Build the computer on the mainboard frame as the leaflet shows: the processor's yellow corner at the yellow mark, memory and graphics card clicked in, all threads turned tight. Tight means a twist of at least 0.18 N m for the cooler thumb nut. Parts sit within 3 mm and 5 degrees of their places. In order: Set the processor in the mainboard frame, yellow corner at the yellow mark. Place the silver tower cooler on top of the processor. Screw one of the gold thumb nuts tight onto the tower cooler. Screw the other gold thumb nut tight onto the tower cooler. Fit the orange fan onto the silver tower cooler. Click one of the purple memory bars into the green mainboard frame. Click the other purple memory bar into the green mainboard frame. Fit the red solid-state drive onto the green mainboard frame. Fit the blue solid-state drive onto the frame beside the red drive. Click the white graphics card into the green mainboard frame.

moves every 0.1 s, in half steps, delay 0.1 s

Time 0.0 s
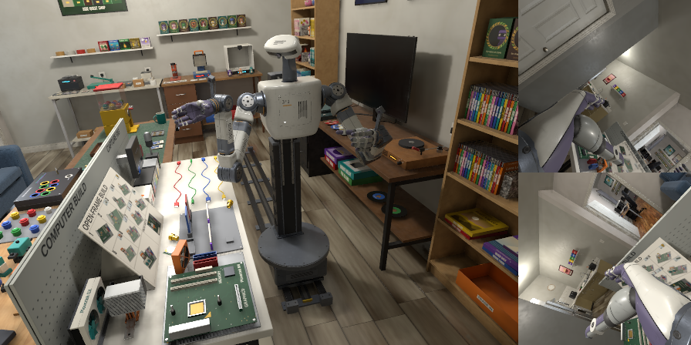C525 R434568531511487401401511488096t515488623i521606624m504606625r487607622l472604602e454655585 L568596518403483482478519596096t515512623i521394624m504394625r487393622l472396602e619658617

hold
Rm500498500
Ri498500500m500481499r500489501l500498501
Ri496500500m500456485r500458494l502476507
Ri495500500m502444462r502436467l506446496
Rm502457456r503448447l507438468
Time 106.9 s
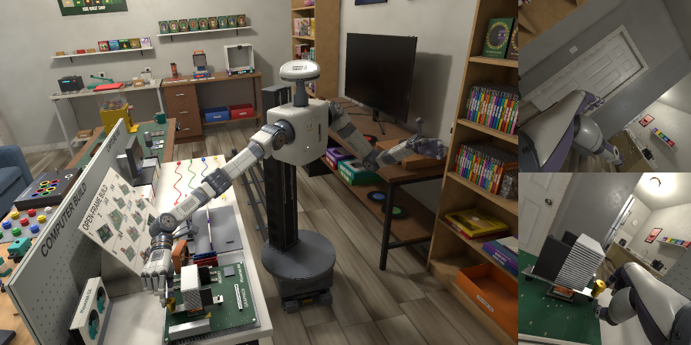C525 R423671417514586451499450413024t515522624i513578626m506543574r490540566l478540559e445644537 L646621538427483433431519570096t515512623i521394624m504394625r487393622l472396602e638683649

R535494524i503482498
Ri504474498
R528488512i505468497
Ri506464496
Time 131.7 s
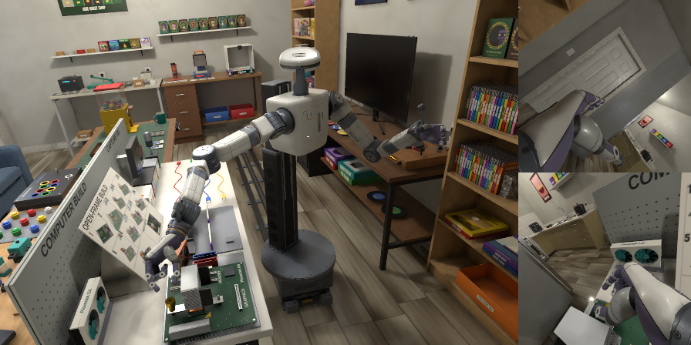C525 R426652412533555423407504463019t515523624i515571625m506543574r490540566l478540559e438621541 L646605538427483433431519570096t515512623i521394624m504394625r487393622l472396602e639669648

R500458502e499458502 L500458500e500458500
R500462500e500458500 L500460500e498458500
R500468500e502456500 L500468500e495462503
Re501470498 L500484500e495476503
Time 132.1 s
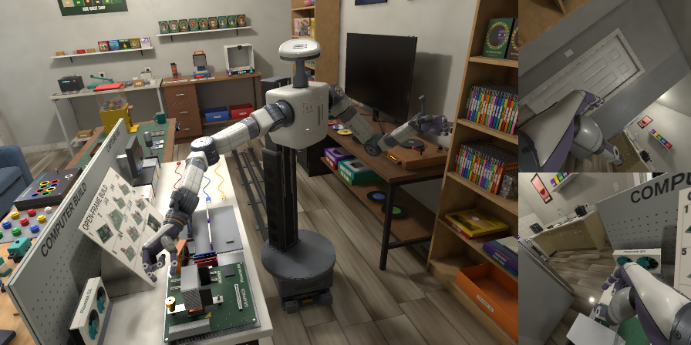C525 R426644412533554423407504463019t515523624i515571625m506543574r490540566l478540559e438612541 L646596538427483433431519570096t515512623i521394624m504394625r487393622l472396602e639661648

R500496500 L500496500
hold
hold
hold
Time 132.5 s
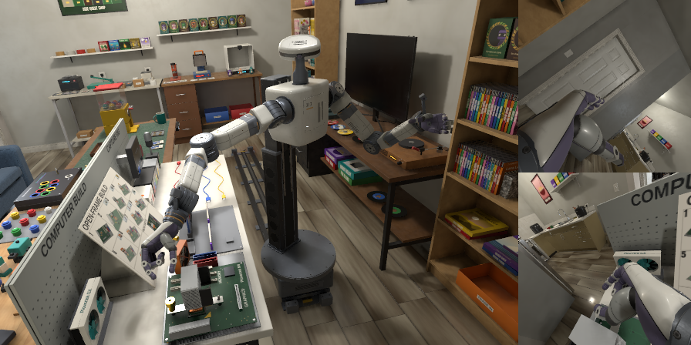C525 R426643412533555423407504463019t515523624i515571625m506543574r490540566l478540559e438608541 L646595538428483433431519570096t515512623i521394624m504394625r487393622l472396602e638658649

hold
R495504520502496501500t500495500i500505500
R488510542505490505500
R478514561513476509500e469536559
R477510567518464514500e472530554
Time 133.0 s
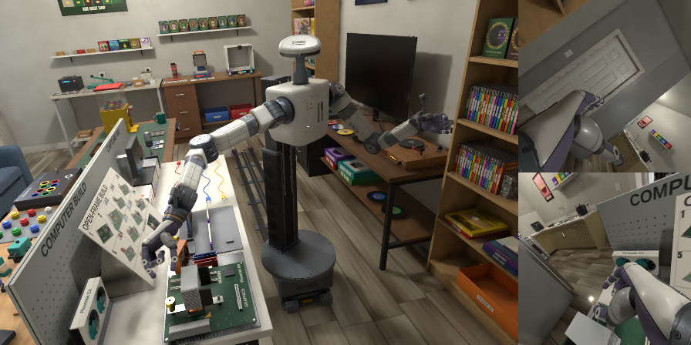C525 R424644418535557426409503459025t515519624i515575625m506543574r490540566l478540559e434613548 L646595538427483433431519570096t515512623i521394624m504394625r487393622l472396602e638658649

R477510565523456519500e480524546
R482510560522452523500e489522531
R485512557521448528500e495522522
R484512560520446530500e501526514
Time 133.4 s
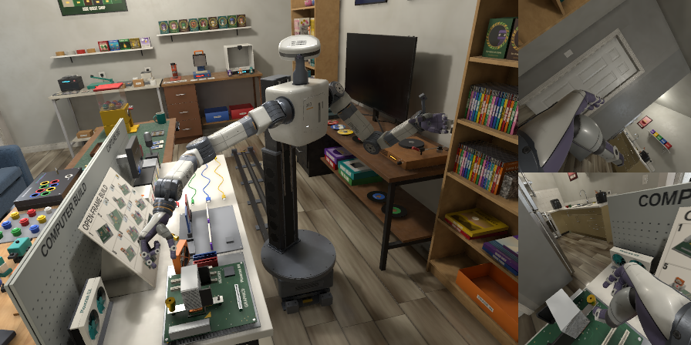C525 R420647431545572448425500434026t515518624i515575625m506543574r490540566l478540559e431617555 L646595538427483433431519570096t515512623i521394624m504394625r487393622l472396602e638658649

R482512562518446533500e501522512
R484514562514446534500e497510513
R485516563511446536500
R487512563509446535500
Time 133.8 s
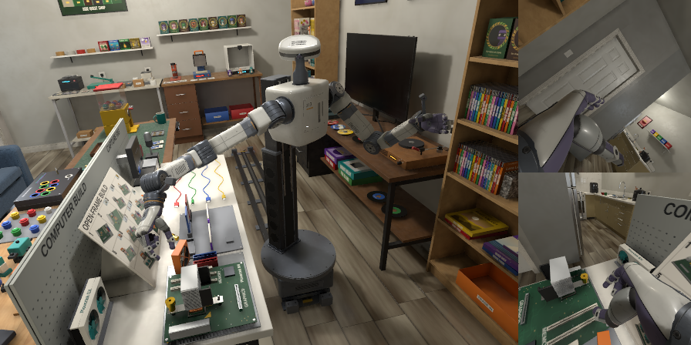C525 R417650443543585471450495413026t515518624i515575625m506543574r490540566l478540559e431620557 L646595538427483433431519570096t515512623i521394624m504394625r487393622l472396602e638658649

R485514565507446535500e497518521
R487514563503448536500
R487516565499446537500
R487516567494446536500
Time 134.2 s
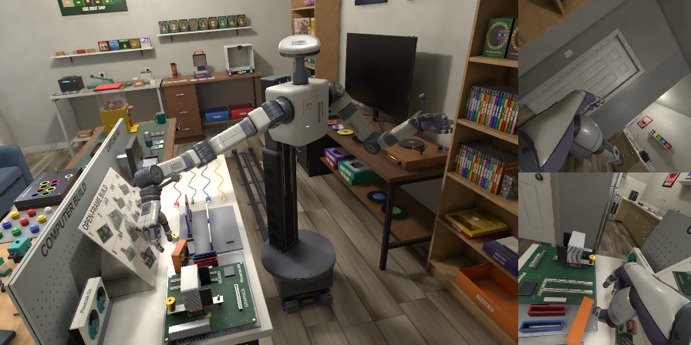C525 R414653457528595487487491401026t515518624i515576625m506543574r490540566l478540559e430623562 L646595538428483433431519570096t515512623i521394624m504394625r487393622l472396602e638658649

R486516569492446535500
R486516569490448533500e502536543
R486518569485448532500e507542544
R488522569483448531500
